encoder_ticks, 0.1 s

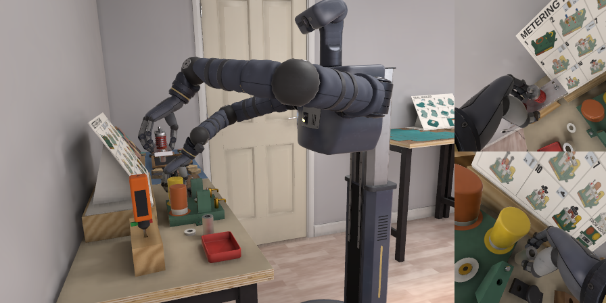R joints 70 45 -87 104 39 -65 69, 581 -175 50, 0 0 -100, 100 1 0, 23, tips 15 27 124, 24 66 126, 6 64 125, -10 42 56, -22 42 51. L joints 99 32 -87 93 66 -80 63, 625 106 272, 0 0 -100, -100 -1 0, 38, tips 15 -21 125, 21 -74 126, 3 -74 126, -12 -74 122, -28 -70 109. Torso joints 735. Base. Camera 644 990 426, -22 -95 -20, -97 23 -5
2846,2563,1055,3229,2493,1307,2829,23,15,27,124,24,66,126,6,64,125,-10,42,56,-22,42,51,3180,2410,1058,3105,2795,1138,2769,38,15,-21,125,21,-74,126,3,-74,126,-12,-74,122,-28,-70,109,735,0,0,2048

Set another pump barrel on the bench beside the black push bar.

2843,2562,1055,3228,2490,1309,2830,8,17,47,117,22,55,122,6,55,122,-11,42,56,-21,41,51,3181,2409,1059,3105,2796,1136,2769,23,16,-52,115,20,-57,122,3,-65,123,-13,-69,121,-28,-70,109,735,0,0,2048
